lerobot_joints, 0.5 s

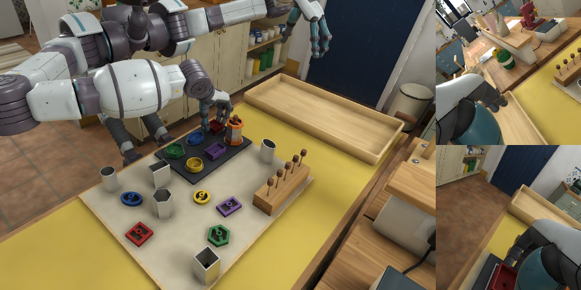R joints 137 41 -94 119 113 -53 -25, 580 35 51, 0 1 -100, -11 99 1, 47, tips 22 23 153, 30 91 155, 6 91 155. L joints 149 67 -76 114 86 -91 44, 674 323 295, 0 0 -100, -100 4 0, 119, tips 21 14 152, 30 -130 154, 6 -130 154. Torso joints 267. Camera 1202 -523 651, -56 52 -64, 66 75 4
{"right_j1.pos": 136.8, "right_j2.pos": 41.5, "right_j3.pos": -94.4, "right_j4.pos": 118.5, "right_j5.pos": 112.9, "right_j6.pos": -53.3, "right_j7.pos": -25.1, "right_grip.pos": 40, "right_thumb_x.pos": 21.5, "right_thumb_y.pos": 23.2, "right_thumb_z.pos": 153.5, "right_index_x.pos": 30.1, "right_index_y.pos": 90.7, "right_index_z.pos": 155.1, "right_middle_x.pos": 5.6, "right_middle_y.pos": 90.8, "right_middle_z.pos": 155.0, "left_j1.pos": 148.8, "left_j2.pos": 67.1, "left_j3.pos": -76.1, "left_j4.pos": 113.6, "left_j5.pos": 85.6, "left_j6.pos": -91.3, "left_j7.pos": 43.7, "left_grip.pos": 100, "left_thumb_x.pos": 21.5, "left_thumb_y.pos": 13.6, "left_thumb_z.pos": 151.9, "left_index_x.pos": 29.9, "left_index_y.pos": -129.6, "left_index_z.pos": 153.6, "left_middle_x.pos": 5.8, "left_middle_y.pos": -130.1, "left_middle_z.pos": 154.5, "t1.pos": 267.2}

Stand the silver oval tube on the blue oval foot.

{"right_j1.pos": 141.0, "right_j2.pos": 39.9, "right_j3.pos": -91.8, "right_j4.pos": 113.5, "right_j5.pos": 118.1, "right_j6.pos": -57.4, "right_j7.pos": -24.5, "right_grip.pos": 50, "right_thumb_x.pos": 21.4, "right_thumb_y.pos": 18.4, "right_thumb_z.pos": 153.5, "right_index_x.pos": 30.1, "right_index_y.pos": 97.7, "right_index_z.pos": 155.1, "right_middle_x.pos": 5.6, "right_middle_y.pos": 97.8, "right_middle_z.pos": 155.0, "left_j1.pos": 148.4, "left_j2.pos": 67.2, "left_j3.pos": -76.3, "left_j4.pos": 113.7, "left_j5.pos": 85.4, "left_j6.pos": -91.0, "left_j7.pos": 43.7, "left_grip.pos": 100, "left_thumb_x.pos": 21.5, "left_thumb_y.pos": 13.6, "left_thumb_z.pos": 151.9, "left_index_x.pos": 29.9, "left_index_y.pos": -129.6, "left_index_z.pos": 153.6, "left_middle_x.pos": 5.8, "left_middle_y.pos": -130.1, "left_middle_z.pos": 154.5, "t1.pos": 270.4}
